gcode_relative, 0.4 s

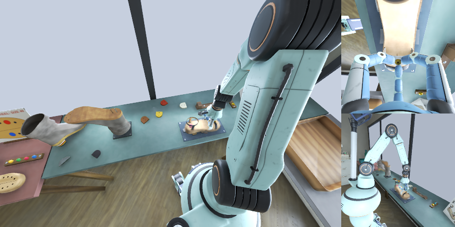R 278 -189 71, -3 0 -100, 78 -63 -2, 17, tips 0 -17 132, 14 8 133, -13 9 132. Base. Camera 38 183 717, 51 -21 -84, -38 -93 0

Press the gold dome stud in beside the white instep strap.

G91 G1 X0.3 Y0.1 Z22.8 A0.0 B0.0 C0.0 S18.3
M100 (middle) -0.3 -0.6 0.9
